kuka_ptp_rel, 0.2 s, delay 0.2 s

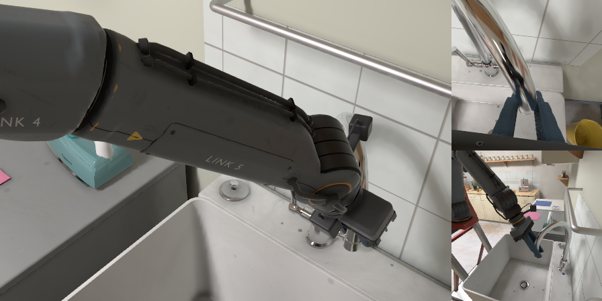R joints 22 26 101 23 24 -38, 712 -224 1084, 53 -3 -85, -5 -100 1, 24. Torso joints 692. Camera 175 -418 1685, 59 50 -64, 64 -77 0

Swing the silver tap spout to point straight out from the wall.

PTP_REL {A1 -3.48, A2 -2.05, A3 3.23, A4 -16.43, A5 -1.65, A6 24.59}
GRIP(18.2)
